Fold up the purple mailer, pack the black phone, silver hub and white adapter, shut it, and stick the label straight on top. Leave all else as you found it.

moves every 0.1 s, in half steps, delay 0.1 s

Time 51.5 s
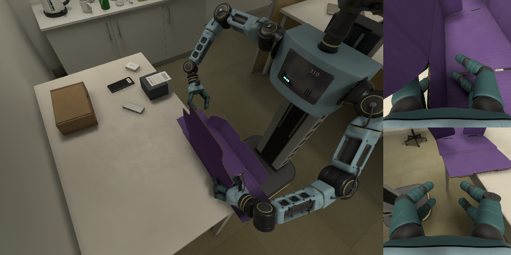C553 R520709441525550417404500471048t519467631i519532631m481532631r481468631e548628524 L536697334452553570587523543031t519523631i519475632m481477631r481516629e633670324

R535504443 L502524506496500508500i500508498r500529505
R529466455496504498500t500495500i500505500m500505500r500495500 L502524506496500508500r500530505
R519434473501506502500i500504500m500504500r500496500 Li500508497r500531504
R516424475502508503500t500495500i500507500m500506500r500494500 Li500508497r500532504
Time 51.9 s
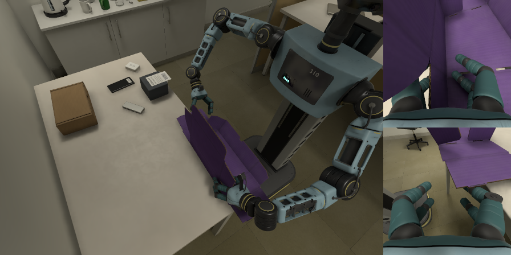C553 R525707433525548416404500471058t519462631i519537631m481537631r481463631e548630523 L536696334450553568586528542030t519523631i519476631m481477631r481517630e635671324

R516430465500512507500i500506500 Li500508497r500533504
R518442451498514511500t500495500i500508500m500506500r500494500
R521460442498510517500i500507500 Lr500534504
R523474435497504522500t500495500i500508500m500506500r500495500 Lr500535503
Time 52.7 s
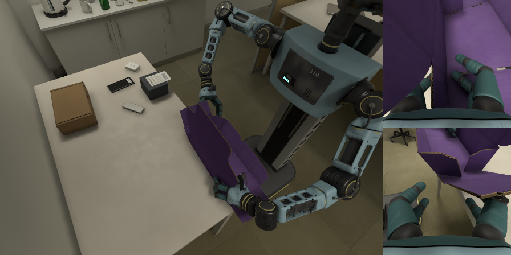C553 R532695416510550414405479477085t519452631i519553630m481548631r481452631e549627524 L536696334449553568586528542029t519523631i519478631m481477631r481517630e635671324

R521494452498500527500i500504500r500496500 Lr500539502
R521494459497500525500t500495500i500505500m500505500r500495500
R521488462498500524500r500497500 Li500506498r500540501
R519484466498500521500i500501501
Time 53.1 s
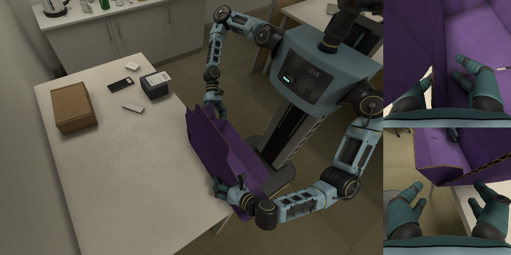C553 R535694410503550413409465477096t519447631i519558630m481553631r481447631e548631523 L536696334449553568586529542028t519523631i519478631m481477631r481518630e635671324

R516476465498500521500t500501500i500499501m500499500r500501500 Lr500541501
R511476469498500517500i500494502m500497500r500503500 L502526506503500500500
R506476475500498513500t500506500i500486502m500490501r500510501 Li500504499r500541501
R500478480500498510500t500510501i500483501m500484501r500516501
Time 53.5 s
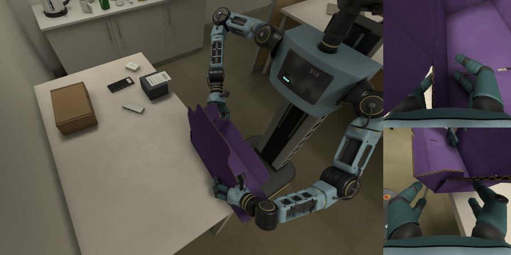C553 R537691406498549413412457478087t519448631i519551632m481550631r481450631e547632522 L536696334449553568586528542027t519523631i519479631m481477631r481520630e635671324

R497480482500496507500t500514500i500482500m500480500r500520500e492498493
R497486482502496506500t500508501i500492501m500491500r500509500 Li500503499
R496488481502494506500t500510499i500493499m500491498r500508498
R496492481503494508500m500497499r500503499 Li500502499
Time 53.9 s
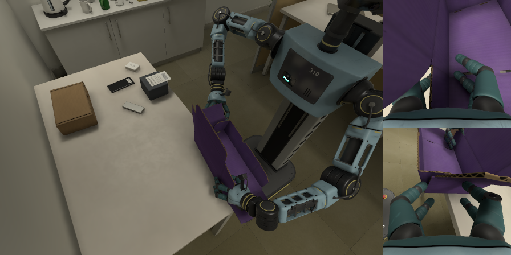C553 R536688405497549413413455478062t519456632i519534632m481535632r481465632e547631522 L537696334449553568586528542027t519523631i519479631m481477631r481522630e635670324

R493492480t500510499i500498499m500495499r500505499
R493492480502496506500t500509500i500499500m500498500r500502500
R492492479502496506500t500507500i500501500m500502500r500498500 Li500501500r500537501
R490492477503494508500t500506500i500504500m500506500r500494500
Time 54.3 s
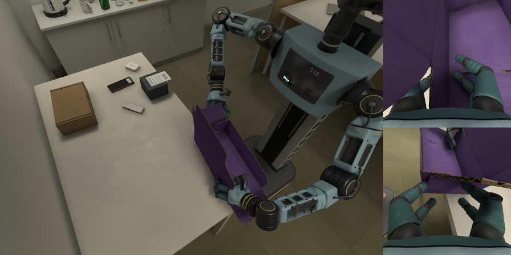C553 R536687404497549413415454476060t519457631i519533630m481531631r481469631e546631521 L537695334450553568586528542028t519523631i519479631m481477631r481522630e635670324

R488492474504490509500t500501500i500502501m500504500r500496500
R487492472506488508500t500506500i500495500m500493499r500507499
R485494474505490506500t501511501i500490500m500487499r500513499
R491498474515488506500 Lr500536502
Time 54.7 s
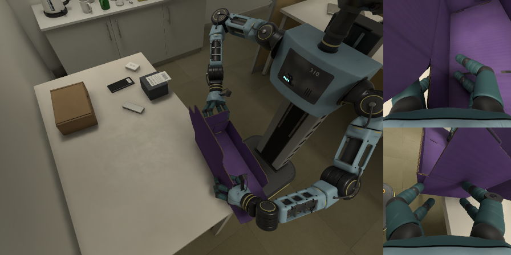C553 R535686402501552415419450468067t517449630i519533631m481529630r481471630e545633520 L537696334450553568586528542029t519523631i519478631m481477631r481522630e635670324

R494506472530488510500i500492499
R498508471547496509500m500498499 Lr500535502
R502510473560510507500r500501500 Li500502500
R502506476568522501500e441542409 Li500501500
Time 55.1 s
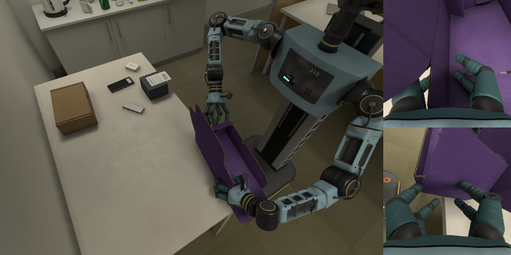C553 R536686400504565424424453456066t517448630i519530630m481522630r481478630e542635516 L537696334450553568586528542028t519523631i519478631m481477631r481522630e635670324

R500506477575526496500 Lr500534502
R501504474578524491500t502517501i500496501m500499500r500501499
R499506476580522487500t502518501i500495501m500497500r500502499
R499506476582520488500t503519501i500495501m500496500r500503499 Li500502499m500501500r500534502
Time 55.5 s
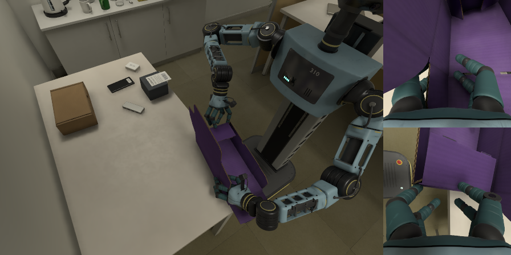C553 R537686399497591459418474449061t515448630i519525628m481522629r481479629e530642497 L537696334450554568586529541030t519523631i519477631m481477631r481521630e635670324

R499512476583516487500t503520500i500495501m500496499r500504499
R498518481571500491500t504519500i500494502m500496499r500505499 Lr500533503
R493524488551476494500t504520500i500494503
R488528497531452494500t504520499i500494503m500497499r500503499 Li500503499
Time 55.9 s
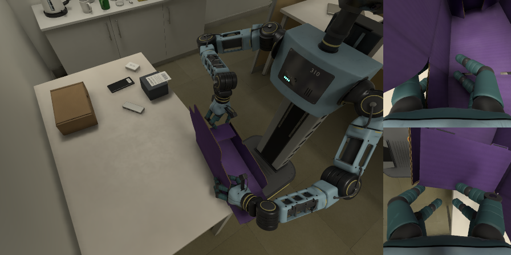C553 R536684398497600491417492445053t515453631i519522625m481518629r481483629e525642479 L537696334450553568586529541030t519523631i519476631m481478631r481521630e635670324

R482530506516436495500t503519499i500493503m500496499r500503499
R478532511514430499500t502514499i500496504m500499500r500501500
R478530514515428504500i500502505m500504501r500496501 Li500503499m500500499r500532503
R480528513518440507500t500502500i500504506m500506502r500494502e497490490
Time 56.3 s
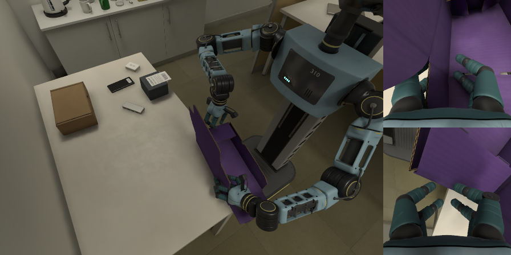C553 R533684398497600496443495418027t519474630i519518624m481516628r481484628e524640475 L537696334449553568586528542030t519523631i519477631m481478631r481521630e635671324

R482528509517456510500i500506506m500508502r500492502
R486528505518470511500t500498501i500508507m500508502r500492502 Li500504499r500532503
R488528504517478512500t500499501i500509507m500504501r500495501 Lm500499500
R488528501515480514500t500501500i500508507m500498500r500501500
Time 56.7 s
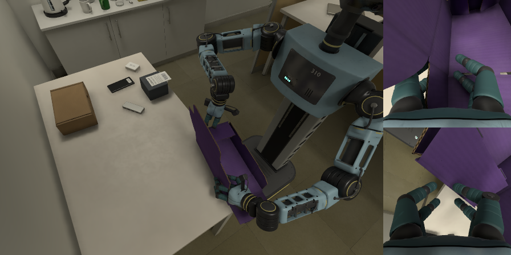C553 R531684398492600499460496408027t519474630i519517623m481524630r481477630e524638474 L537696334449553568586529542030t519523631i519477631m481478630r481521630e635670324

R488526501516482515500t500506499i500503506m500490498r500510498 Lm500499501r500532503
R487526500516484518500t500509498i500499505m500485496r500515496
R490524497514486519500t500510497i500496504m500484495r500517495
R496524498515484526500t500507498i500500505m500489497r500511497 Li500504499
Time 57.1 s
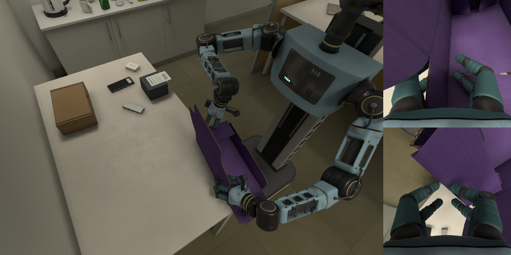C553 R529684397483599502469496405013t519480629i519509622m481514628r481486628e523637471 L537696334449553568586529542029t519523631i519477631m481477631r481521630e635670324

R503520498516480538500t500506499i500501506m500492498r500508498 Lm500501500r500531503
R508520497519476551500t500502501i500508508m500502502r500498502e497472447
R511518494520474563500t500500501i500510507m500505502r500495502e497442430
R511518494517466565500m500506502r500495502e498418428
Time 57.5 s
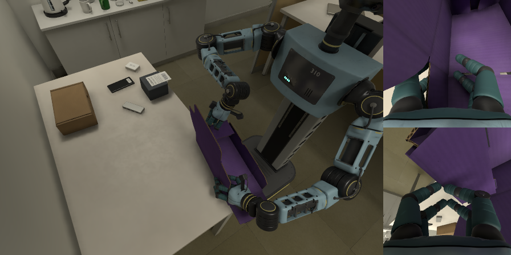C553 R529683396463593505479497402004t518482629i519502620m481508627r481492627e523635466 L537696334449553568586528542029t519523631i519477631m481477631r481521630e635670324

R510520497510454560500t500499501i500516511m500507503r500493503e502426446
R508520501505444549500t500497501i500518511m500510503r500490503e502446473
R506522501502436536500t500499500i500518511m500509502r500491502
R501524502500432520500t500495500i500527513m500510501r500490501
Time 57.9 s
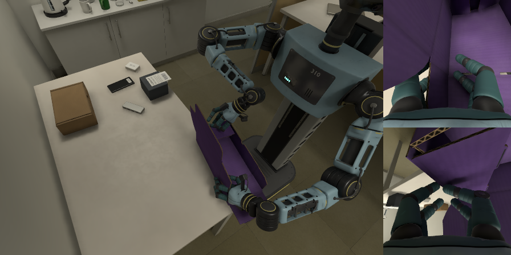C553 R531682395433574492509497400006t518479631i519501618m481518630r481482631e523621458 L537696334449553568586529542029t519523631i519478631m481477631r481521630e635670324

R496524501500428503500t500496500i500532514
R494526502501440494500i500538515 Li500503500
R492526503502462493500i500542514
R491528502i500546513 Lr500531503
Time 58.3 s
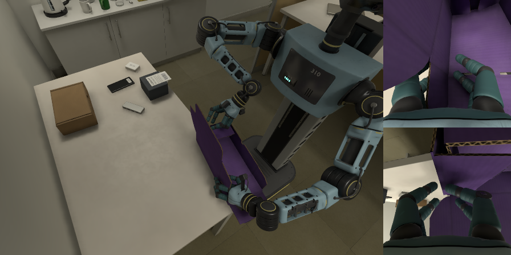C553 R532681394438573470540496408014t518475631i519505621m481524631r481476631e522618467 L537696334449553568586529542029t519523631i519477631m481477631r481521630e635670324

R492530499503494498500i500547511
R492530499i500547510
Ri500548509
R490532497i500548507
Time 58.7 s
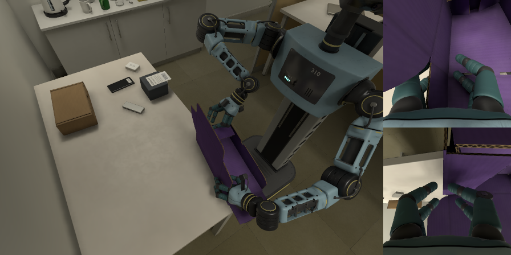C553 R532681394441574467544495410019t518475631i519510624m481525631r481475631e522617471 L537696334449553568586529542028t519523631i519478631m481477631r481520630e635670324

Ri500547506
Ri500546505 Li500501499
Li500499500
R492530496499508498500 Li500498500
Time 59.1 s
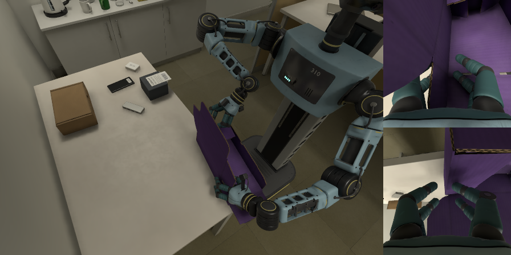C553 R532681395441574466544494411025t518475631i519516626m481525631r481475631e522617472 L537696334449553568586529542027t519523631i519480631m481477631r481520630e635671324

R496526498490518493500i500544504
R499524498483524488500
R499522498479526486500
R499512496484516485500i500513499
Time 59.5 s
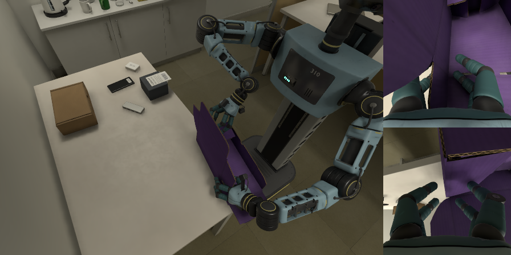C553 R533683394442574465535484408063t518475631i519554631m481525631r481475631e522620473 L537696334449553568586528542028t519523631i519478631m481477631r481521630e636671324

R504510492490502483500i500498501e500502520
R503512488504490485500i500488502
R501518484520486487500t500499500i500487502
R500516487526488491500t500508498i500491502m500487497r500513497
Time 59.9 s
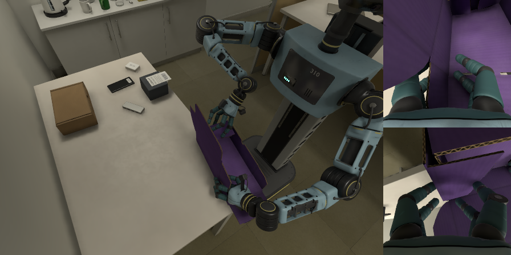C553 R534684393448577463533478408064t518474631i519554632m481525631r481475631e522620475 L537696334450553568586528542029t519523631i519477631m481477631r481521630e635670324

Rt500517495i500475501m500476491r500524491 Lr500530503
Rt500522492i500462498m500469486r500531486
Rt500519493i500460498m500479489r500521489
Rt500520493i500458496m500487493r500513493
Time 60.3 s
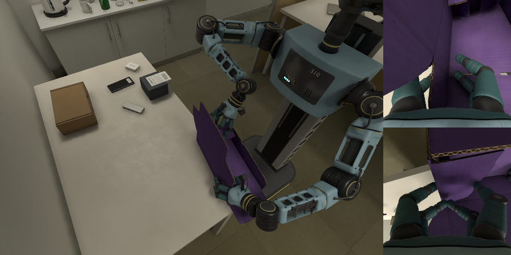C553 R534685392452581468536485408061t518478630i519555632m481506625r481495625e522619472 L537696334450553568586528542029t519523631i519477631m481477631r481521630e635670324

Ri500459497m500487494
Lr500529503
hold
R500508500507498502500t500513496i500473500m500492496r500509496
R502504496512498509500t500503499i500494501m500498499r500502499
R504504492519498516500t500498500i500501500m500502500r500499500
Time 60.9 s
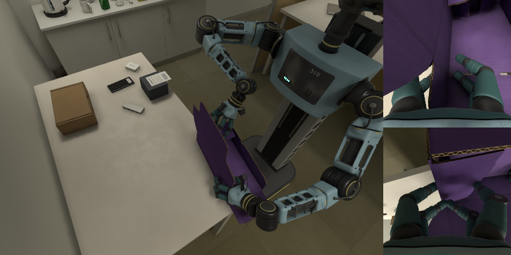C553 R534685392451581468536485408062t518478630i519556631m481505625r481494625e522619472 L537696334450553568586528542029t519523631i519477631m481477631r481521630e635670324

R506504491526498521500t500497500i500503500m500503500r500497500
R506506491528500524500
R506510491530500523500
R506516491531498524500 Lr500529504
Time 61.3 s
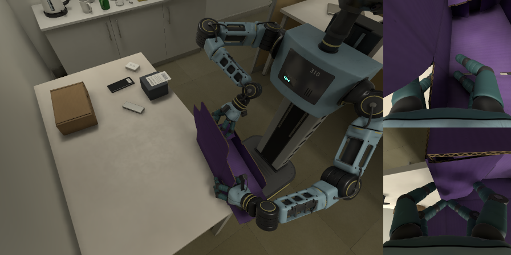C553 R534683391443579476536498407065t518474630i519555631m481508626r481491626e522618463 L537696334449553568586528542029t519523631i519477631m481477631r481521630e635670324

R504520489530498523500i500505500
R504524489530498523500i500507500 Lr500529504
R504528489528498521500i500509500e522506423
R503532490528498517500t500504499i500511499e522506430 Lr500530503
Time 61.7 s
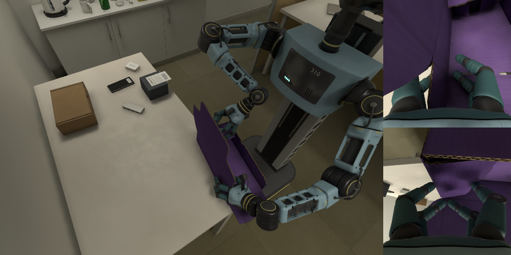C553 R536682389433573485535513407063t518471630i519550632m481508626r481491626e524617451 L537696334449553568586529542029t519523631i519477631m481477631r481520630e635670324

R500536493528498514500t500506499i500514499
R496540495527498509500i500518498 Lr500531503
R492506496499500498500t500508499i500520497r500501500 L492506496502500499500r500532503
Rt501511499i500512497
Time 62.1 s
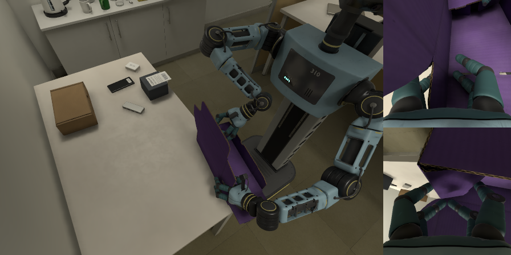C553 R536685389430571491535523409077t518468630i519562632m481508626r481491626e526617446 L537696334449553568586529542029t519523631i519477631m481477631r481520630e635671324

Rt501513498i500504498 L496506498500500500500
R498490497497500500500t500514498i500500499
Rt500514497i500496500
Rt500507499i500493503m500505504r500494504 Lr500526500
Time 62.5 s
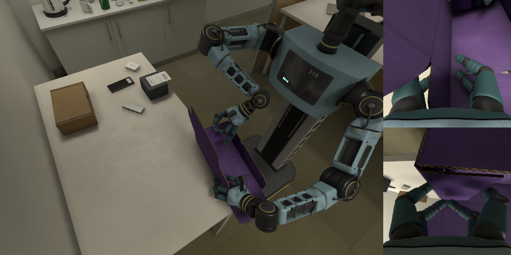C553 R535682388432572487535516408083t519470631i519568629m481509626r481492626e525616448 L536695333450553568587528541029t519523631i519477631m481477631r481525633e635670323

Rt500510498i500481506m500497501r500503501 L502512506r500525500
Rt500515497i500473507m500490497r500510497
Ri500477506 Lr500524500
Rt500515496i500482504m500494497r500506497 Lr500523500
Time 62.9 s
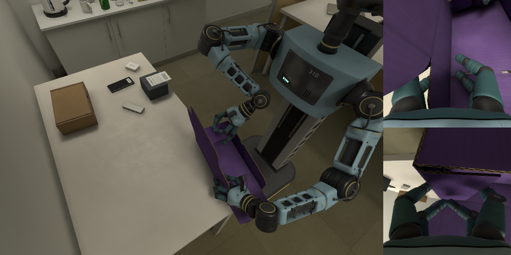C553 R535682388432572487535517408078t519467631i519562632m481506627r481494627e525616448 L536695333450552569586529542029t519523631i519477631m481477631r481525632e635670324

Rt499514497i500486503m500496498r500504498
Ri500487503m500497499r500503499 Lr500522501
Lr500522501
Lr500521501
hold
Rt500513498i500488504 Lr500520501
Ri500489503m500497499r500503499
Li500501500r500519501
hold
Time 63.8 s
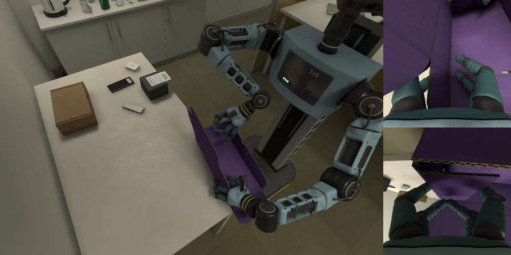C553 R535682388432572487535516408079t519467631i519562632m481507627r481493627e525616448 L536695333450552569586528542030t519523631i519477631m481477631r481525632e635671324

R500502500497498500500t500512498i500490503m500498499r500502499 L502512503r500519501
R501504502493496498500i500491502m500499499r500501499 L504514505r500518501
R500508503489496496500t500511498i500492502r500500499 L504516505
R501510502488496497500i500493502m500500499r500499500 L505518506i500502500
R501510502486498498500r500501500 L505520506r500518502
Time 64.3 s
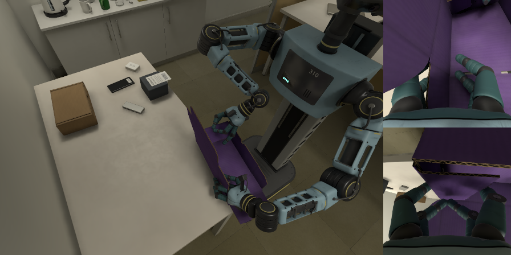C553 R535683388433572482537512408080t519467631i519562632m481507627r481492627e524616451 L537696334450553569586529541030t519523631i519476631m481477631r481524631e636671324

R501512502487498500500t500512498i500490503m500498499r500503499 L505522506r500518502
R503510500490498500500t500515497i500487503m500495498r500505498 L504522505i500503499
Ri500486504m500494498r500506498 Li500504499
R502508499r500505498
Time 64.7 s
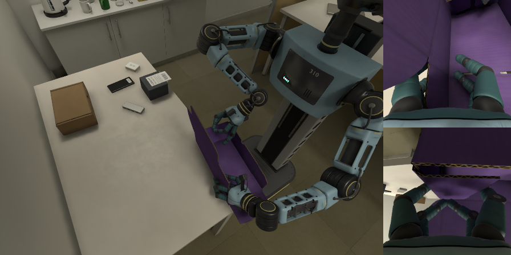C553 R535684389433570478537506407080t519467631i519562632m481506626r481494627e524617452 L537696334450553568586529541031t519523631i519475632m481477631r481522630e636671324

Ri500487504 Li500505499r500520503
hold
Rt500514498i500488503m500497498r500503498 Li500506499
Lr500521504
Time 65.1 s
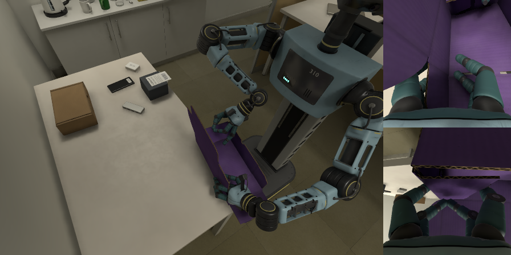C553 R535684389433570478537506407080t518467631i519563632m481506627r481494627e524618452 L537696334450553568586528541031t519523631i519475632m481477631r481522630e636671324

Rt500523495i500474505m500487493r500513493
Rt500533489i500455502m500475483r500525483
Rt500535487i500451501m500473481r500527480 Li500507498
Lr500522503
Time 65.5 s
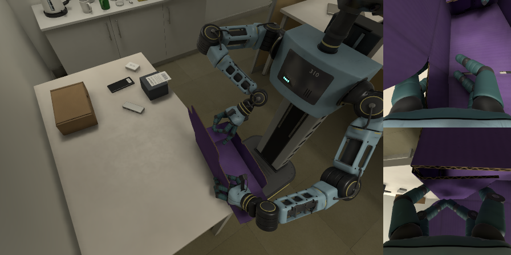C553 R535685389432570478537507407076t518467631i519559633m481505626r481495626e524618452 L537696334450553568587528541031t519523631i519476632m481477631r481521631e636671324

R500504497501498502500t501534488 Lm500500499r500523503
R504502495508498504500t501533489 Li500507498
R502504493515496506500i500456500
R504506492518498507500 Li500507498m500500501
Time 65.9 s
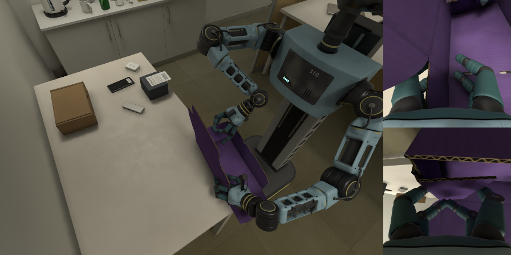C553 R535685389431570480537510408073t518467631i519556633m481505626r481495626e524618451 L537696334450553568587528541030t519523631i519476631m481477631r481521631e636671324

R504508492520498507500 Lm500500501r500524503
R504508495522498509500
R504510495522498509500 Li500507498
R504510495522498509500 Li500508498
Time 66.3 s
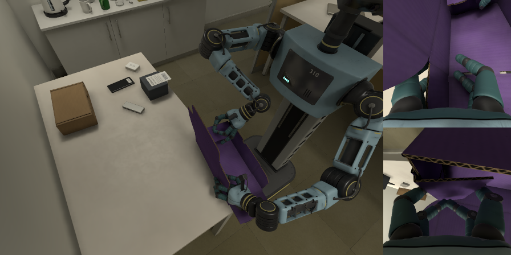C553 R536686388428568489536524410068t519468630i519552634m481505626r481495626e527618444 L537696334450553568587528541030t519523631i519477631m481477631r481522631e636671324

R504510495522498509500 Lr500525503
R504510495523498507500
R502510496519498506500
R502508496
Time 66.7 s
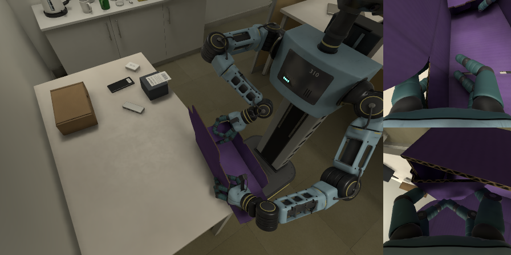C553 R536687388425566496535535413065t519468631i519548634m481505626r481495626e528619440 L537696334450553568587528541030t519523631i519477631m481477631r481522631e636671324

R502506496507500502500
Lr500526503
hold
Li500508498
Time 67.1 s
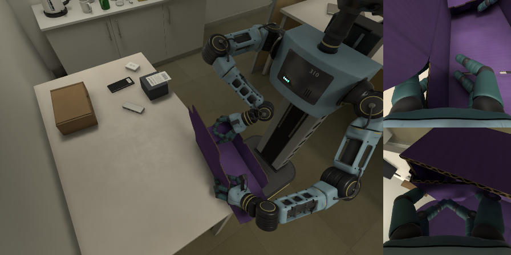C553 R536687388424565499534539415063t519468631i519546635m481505626r481495626e529619437 L537696334450553568587528541029t519523631i519477631m481477631r481522631e636671324

R499500498500500500500
Lr500526503
hold
Lr500527503
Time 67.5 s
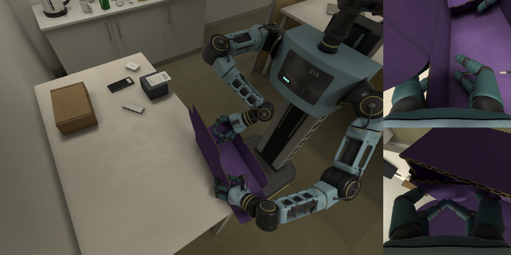C553 R536687388423564500534540415062t519468631i519546634m481505626r481495626e530619437 L537696334450553568587528541029t519523631i519477631m481477631r481522631e635671324

R500500500500500500500
hold
Rm500475481r500525480 Lr500527502
Rt500532490i500468498m500476481r500525481
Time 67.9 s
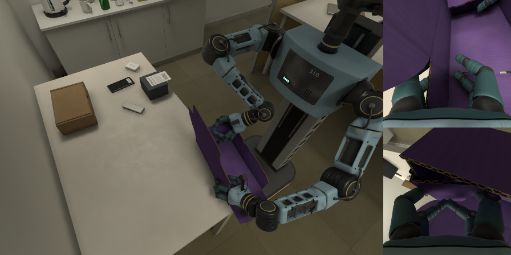C553 R536687388423564500533540415062t519468631i519546634m481505626r481495626e530619437 L537696334450553568587528541029t519523631i519478631m481477631r481522631e636671324

Rt500530491i500470498m500477482r500523482 Lt500499500i500507498m500502500r500522503
Rt500515497i500485501m500490493r500510493 Lt500497500i500506499m500505499r500501501
Rt500499500i500501500m500504500r500496500 L504524505t500494498i500510497m500510497r500492498
Lt500499500i500502500m500500499r500502500
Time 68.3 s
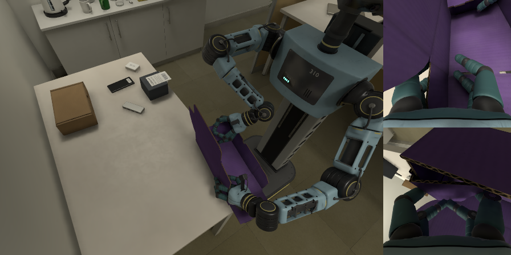C553 R536687388423564500533540415065t519467631i519547634m481506625r481494626e530619437 L538696334450553569587528541026t519520631i519478631m481482630r481519630e636671324

Lm500497500r500504501
R498494501487498490500t499505500i500504499m500508504r500493504 L498520501i500502500m500494502r500506502
R498484504470500477500t499512498i500493500m500499501r500502500 Lr500507503
R493466510453500461500t500518497i500479500m500489496r500513495 Lt500501500i500505499m500497501
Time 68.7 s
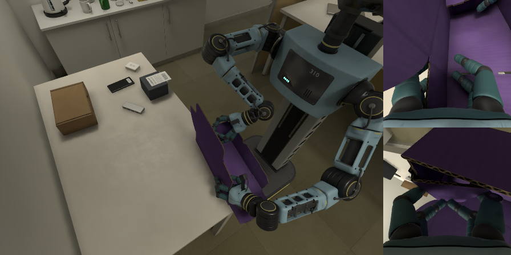C553 R536686388426567496535533413070t519466631i519551633m481509626r481489628e528619441 L538696334450553569587528541028t519520631i519476632m481478631r481518629e636671324

R486450515445502447500t500520495i500472499m500484492r500518491 Lr500508503
R478436521443502435500t500519496i500477500m500488495r500512494 Lm500499500
R471428525445498424500t499518496i500486500m500494498r500508496 Li500506499r500509504
R464426535452490416500t499516497i500492501m500495500r500506498 Lm500501500r500510504
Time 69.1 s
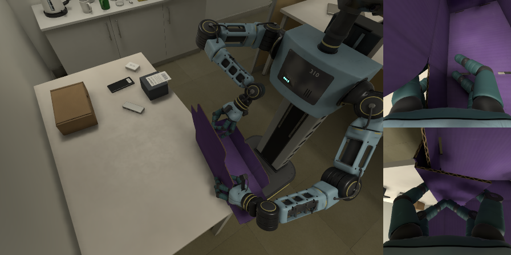C553 R534678391451583474538494408048t519474630i519537634m481505626r481494626e522617469 L538696334450553569587528542029t519521631i519476632m481477631r481517629e636671324

R456432548455484411500t500508499i500498499m500493500r500507499 Li500507498r500511504
R450446560460486410500t500500501m500497501r500504500 Li500508498m500502500r500512504
R449460569466496413500t500498502i500495498m500505502r500496502 Lr500513504
R458476574478514414500t500487502i500499498m500524503r500477503 Li500508498r500514505
